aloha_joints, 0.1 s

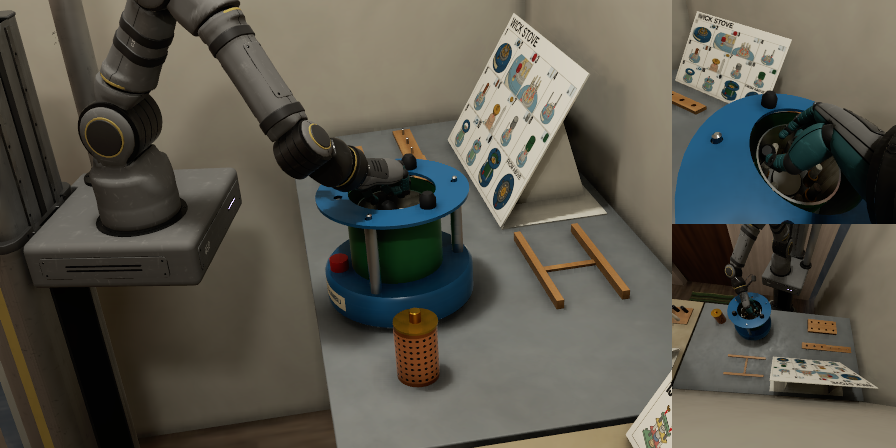R joints 8 23 -19 119 82 56 -90, 468 -11 155, -4 54 -84, 96 24 11, 17, tips 13 19 104, 13 60 105, 5 37 63. Torso joints 566. Base. Camera 616 -1187 734, -17 87 -46, 98 14 -10
[0.132, 0.404, -0.331, 2.082, 1.424, 0.982, -1.565, 0.21, 0.013, 0.019, 0.104, 0.013, 0.060, 0.105, 0.005, 0.037, 0.063, 0.566, 0.000, 0.000, 0.000]

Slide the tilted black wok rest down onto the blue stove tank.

[0.127, 0.426, -0.314, 2.097, 1.465, 0.963, -1.606, 0.21, 0.013, 0.019, 0.104, 0.013, 0.060, 0.105, 0.005, 0.037, 0.063, 0.566, 0.000, 0.000, 0.000]
